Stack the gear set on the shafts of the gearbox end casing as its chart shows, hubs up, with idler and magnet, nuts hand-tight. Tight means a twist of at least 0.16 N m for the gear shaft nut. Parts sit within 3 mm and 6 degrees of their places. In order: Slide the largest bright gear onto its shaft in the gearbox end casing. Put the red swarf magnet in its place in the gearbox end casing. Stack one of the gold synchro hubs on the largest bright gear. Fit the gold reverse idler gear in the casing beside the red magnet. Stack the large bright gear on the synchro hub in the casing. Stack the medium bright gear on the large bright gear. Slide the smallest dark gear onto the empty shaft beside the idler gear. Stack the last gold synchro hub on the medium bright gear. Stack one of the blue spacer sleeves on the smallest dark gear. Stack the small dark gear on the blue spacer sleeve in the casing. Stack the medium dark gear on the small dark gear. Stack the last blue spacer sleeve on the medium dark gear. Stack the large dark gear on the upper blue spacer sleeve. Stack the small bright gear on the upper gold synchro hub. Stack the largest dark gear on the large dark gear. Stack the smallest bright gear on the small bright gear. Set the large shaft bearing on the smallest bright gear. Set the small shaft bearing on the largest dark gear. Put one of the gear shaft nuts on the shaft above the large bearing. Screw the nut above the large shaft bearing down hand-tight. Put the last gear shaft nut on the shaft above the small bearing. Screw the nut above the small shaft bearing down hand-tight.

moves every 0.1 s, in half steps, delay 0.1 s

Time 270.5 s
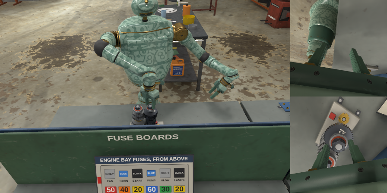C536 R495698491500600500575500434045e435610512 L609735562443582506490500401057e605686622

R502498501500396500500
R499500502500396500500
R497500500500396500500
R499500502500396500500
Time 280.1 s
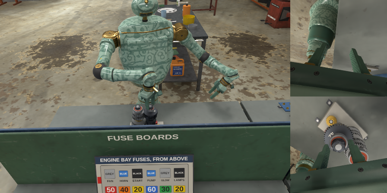C536 R494698490500600500440500420045e427646512 L609735562443582506490500401057e605686622

R499498502500500500460
R500500500500500500460
hold
R500500500500508500500
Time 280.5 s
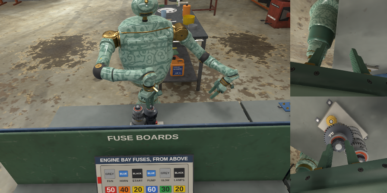C536 R494698490500600500441500420029e427646512 L609735562443582506490500401057e605686622

R500500500500544500500
R500500500500582500500
R500500500500600500500
R500500500500602500500
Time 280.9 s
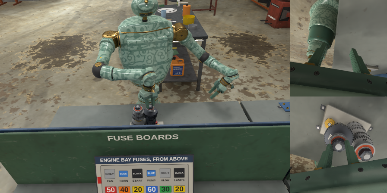C536 R494698490500600500413500451029e426643512 L609735562443582506490500401057e605686622

R500500500502604501500
R500500500502602501500
R500500500502602501500
R500500500500602500500
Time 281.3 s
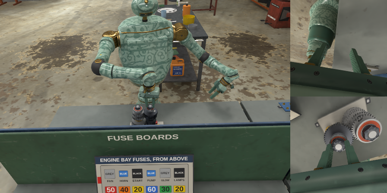C536 R494698490500600500404500528029e426638511 L609735562443582506490500401057e605686622

R500500500500602500500
R500500500502602501500
R500502500502600501500
R502502501500602500500
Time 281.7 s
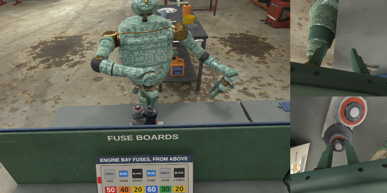C536 R494698491500600499461501592029e427631510 L609735562443582506490500401057e605686622

R500502503500602500500
R500502503503602500500
R500502503503602500500
R500502503501604498500
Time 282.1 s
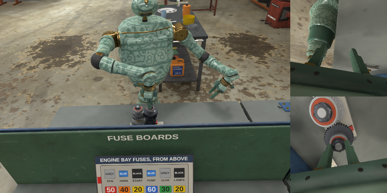C536 R494698491500600499529501596029e428627510 L609735562443582506490500401057e605686622

R500502503501600498500
R500502503501600498500
R500502503501602498500
R500502503501600498500
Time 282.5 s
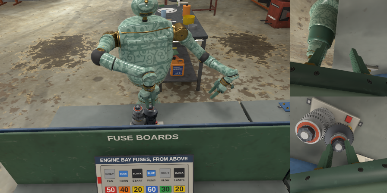C536 R494698491500600499588500548029e429622510 L609735562443582506490500401057e605686622

R500502503501584498500
R500502503501564498500
R500502503501546498500
R500502503500530500500
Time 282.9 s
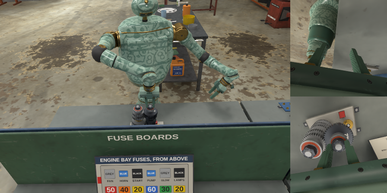C536 R495698491500600499600500492029e431617511 L609735562443582506490500401057e605686622

R500502503500516500500
hold
R500502500
hold
R500502500502504501515
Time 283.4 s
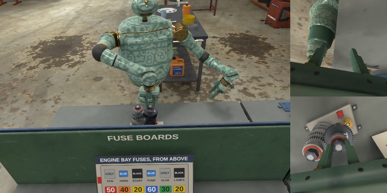C536 R495698491500600499599500483030e432616511 L609735562443582506490500401057e605686622

hold
hold
hold
R499494502
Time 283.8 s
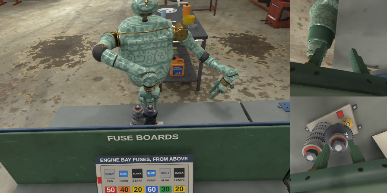C536 R495699491500600500598500482045e432616511 L609735562443582506490500401057e605686622

R499474502
R492456501
R462458499500506500500
R426470499500514500500
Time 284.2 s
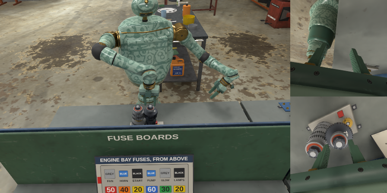C536 R493693491500600500598500481045e428611512 L609735562443582506490500401057e605686622

R406484498500516500500
R399496497500516500500e415486521
R400502498500516500500
R402506500502518501500
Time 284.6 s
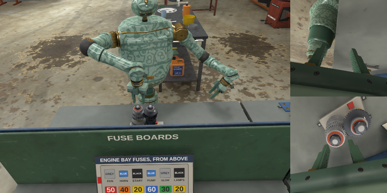C536 R475690491500600499596500471045e414608515 L609735562443582506490500401057e605686622

R400514498502518501500
R402522497500518500500
R403528498500518500500e428530534
R408532499502516501500e432540535
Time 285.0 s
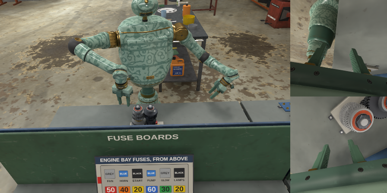C536 R451694491501600499590499456045e391612524 L609735562443582506490500401057e605685622

R415534500500516503500e444534534
R429534498499514502500e457524530
R446528500500510500500e467522525
R463520501500508500500e475522518
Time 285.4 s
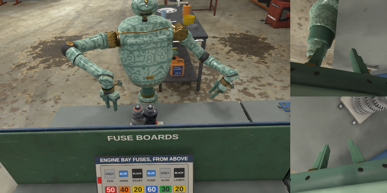C536 R435700491500600500585500447045e383617530 L609735562443582506490500401057e605686622

R482510500e487516510
Re499504502
hold
hold
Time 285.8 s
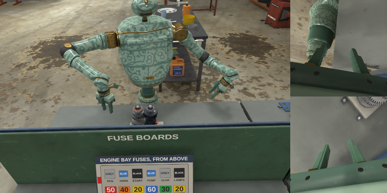C536 R430703491500600500583500444045e379621532 L609735562443582506490500401057e605686622

hold
hold
hold
hold
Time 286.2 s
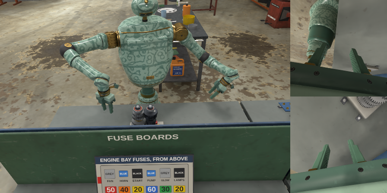C536 R430703491500600500583500444045e379621532 L609735562443582506490500401057e605686622

hold
hold
hold
hold
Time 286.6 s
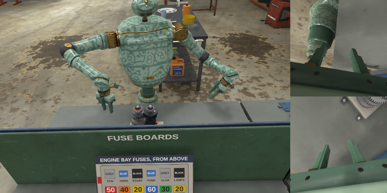C536 R431703491500600500583500444045e379621532 L609735562443582506490500401057e605686622

done
